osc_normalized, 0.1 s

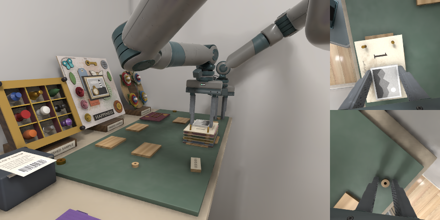R 587 -471 26, 0 0 -100, -57 -82 0, 32. L 482 -159 74, 0 0 -100, 90 43 0, 63. Base. Camera 37 490 295, 69 -69 -22, -70 -71 3

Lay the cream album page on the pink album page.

[0.000, 0.000, 0.000, 0.000, 0.000, 0.000, 0.78, -0.001, 0.002, 0.001, 0.000, 0.000, 0.000, -0.17, 0.000, 0.000, 0.000]
